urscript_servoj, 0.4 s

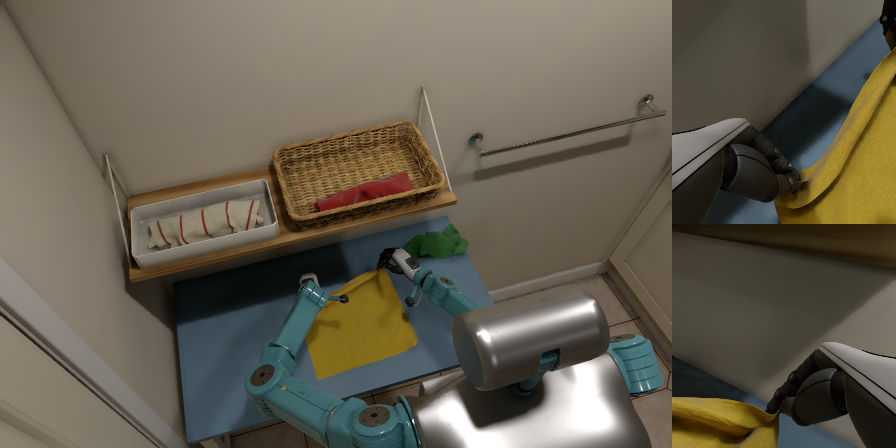R joints 34 -8 -21 47 -52 6 77, 643 21 65, 51 51 -69, 78 5 62, 0, tips 9 51 121, 20 40 122, 3 57 129. L joints 56 39 -70 78 33 -50 50, 592 254 55, 1 0 -100, -100 0 -1, 0, tips 15 -43 125, 22 -49 125, 4 -46 124. Torso joints 352. Base. Camera -164 346 1386, 60 -14 -79, -27 -96 -3
servoj([0.5961, -0.1362, -0.3647, 0.8126, -0.9067, 0.1082, 1.3451]) # right
rq_move(255) # right
set_thumb([0.009, 0.051, 0.121]) # right
set_index([0.020, 0.040, 0.122]) # right
set_middle([0.003, 0.057, 0.129]) # right
servoj([0.9793, 0.6830, -1.2241, 1.3657, 0.5804, -0.8712, 0.8755]) # left
rq_move(255) # left
set_thumb([0.015, -0.043, 0.125]) # left
set_index([0.022, -0.049, 0.125]) # left
set_middle([0.004, -0.046, 0.124]) # left
set_torso([0.352])
set_base([0.000, 0.000, 0.0000])

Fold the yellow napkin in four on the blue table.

servoj([0.6053, -0.0093, -0.6346, 0.9718, -0.8067, -0.0899, 1.4891]) # right
set_thumb([0.020, 0.079, 0.104]) # right
set_index([0.018, 0.024, 0.111]) # right
set_middle([0.005, 0.036, 0.117]) # right
servoj([0.9754, 0.8063, -1.2496, 1.4180, 0.7347, -0.6194, 0.6074]) # left
set_thumb([0.020, -0.080, 0.103]) # left
set_index([0.017, -0.023, 0.111]) # left
set_middle([0.006, -0.034, 0.117]) # left
